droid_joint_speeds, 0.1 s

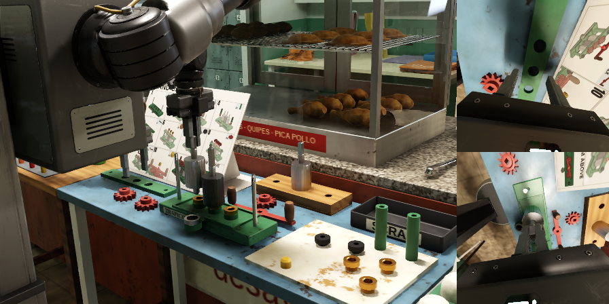R joints 109 -5 -112 107 -63 11 112, 418 16 195, 0 0 -100, 100 -3 0, 11. L joints 88 44 -118 104 -62 -8 58, 473 330 47, 0 0 -100, 100 0 0, 57. Torso joints 803. Base. Camera -442 -908 557, 69 65 -30, 67 -74 -5

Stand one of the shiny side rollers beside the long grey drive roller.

[-0.06, 0.06, -0.04, 0.05, 0.00, -0.08, 0.06, 1.00, 0.00, 0.00, 0.00, 0.00, 0.00, 0.00, 0.01, 0.48, 0.000, 0.000, 0.000, 0.00]
